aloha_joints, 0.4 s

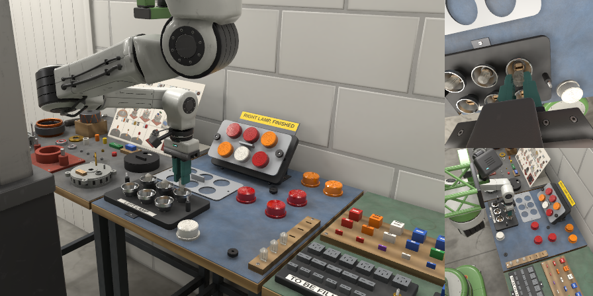R joints -108 72 109 108 -67 -78 -6, 572 285 92, 0 0 -100, 1 -100 0, 18. Torso joints 520. Base. Camera -261 -526 613, 73 58 -35, 63 -78 2
[-1.884, 1.261, 1.899, 1.878, -1.170, -1.369, -0.097, 0.19, 0.520, 0.000, 0.000, 0.000]

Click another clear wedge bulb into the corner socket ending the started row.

[-1.880, 1.228, 1.928, 1.841, -1.135, -1.342, -0.084, 0.00, 0.520, 0.000, 0.000, 0.000]
